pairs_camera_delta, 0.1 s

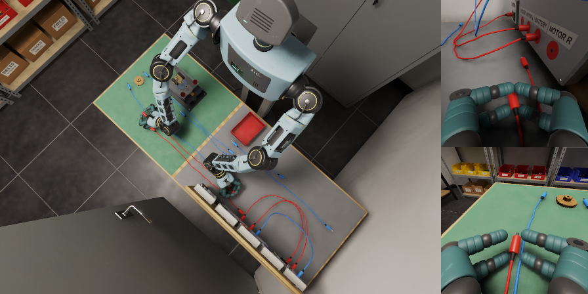R -409 -176 1388, -76 -36 53, 49 -86 13, 16, tips 19 -16 109, 19 16 109, -19 16 108, -19 -16 108. L 74 242 1325, 51 78 36, -82 57 -8, 0, tips 19 6 109, 19 -8 110, -19 -13 109, -19 13 109. Base. Camera 2213, 0 -15 -99

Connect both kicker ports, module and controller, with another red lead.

R: position x=-1 y=+0 z=+1 rotation rx=+0.0 ry=-0.5 rz=+0.1 grip=-2 thumb thumb_x=+0 thumb_y=+2 thumb_z=+0 index index_x=+0 index_y=-2 index_z=+0 middle middle_x=+0 middle_y=-1 middle_z=+2 ring ring_x=+0 ring_y=+1 ring_z=+2 | L: position x=+0 y=+0 z=+1 rotation rx=+0.0 ry=+0.1 rz=+0.0 thumb thumb_x=+0 thumb_y=-4 thumb_z=-4 index index_x=+0 index_y=+8 index_z=-7 middle middle_x=+0 middle_y=+11 middle_z=-6 ring ring_x=+0 ring_y=-11 ring_z=-6 | base forward=+0 left=+0 turn_left=+0.0
